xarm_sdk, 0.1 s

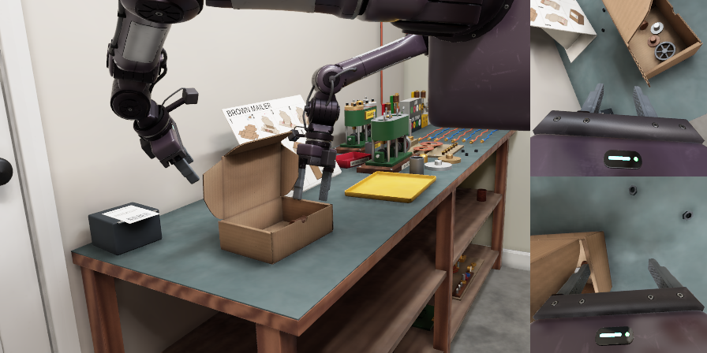R 517 -157 62, 2 29 -96, -2 -96 -29, 100. L 611 140 185, 9 -63 -77, -75 47 -47, 50. Base. Camera -139 782 397, 63 -74 -24, -77 -64 -6
right.set_servo_cartesian([517.0, -157.2, 62.0, -163.2, -0.6, -1.3])
right.set_gripper_position(774)
left.set_servo_cartesian([610.7, 140.2, 185.4, -148.8, -25.7, -136.5])
left.set_gripper_position(388)
base.move(0.0, 0.0, 0.0)

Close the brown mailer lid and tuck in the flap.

right.set_servo_cartesian([514.6, -159.8, 49.3, -166.1, -0.2, -1.6])
right.set_gripper_position(771)
left.set_servo_cartesian([610.2, 133.8, 155.1, -157.3, -27.9, -132.2])
